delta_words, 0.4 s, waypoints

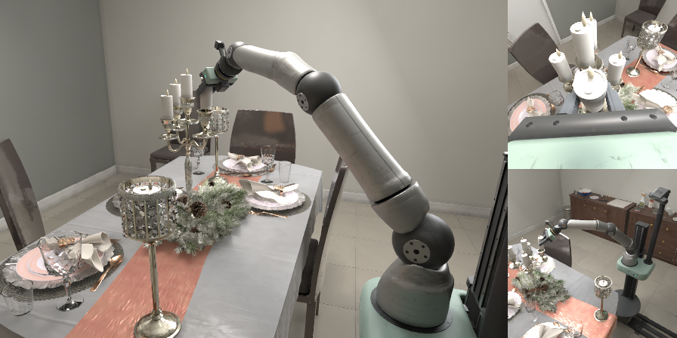R -163 140 1274, -54 55 64, 76 0 65, 40. Base. Camera 680, 1 31 95, 100 -2 0

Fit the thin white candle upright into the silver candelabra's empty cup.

R left 4 up 2 away 6 tipaway 0 close 10 B500500500
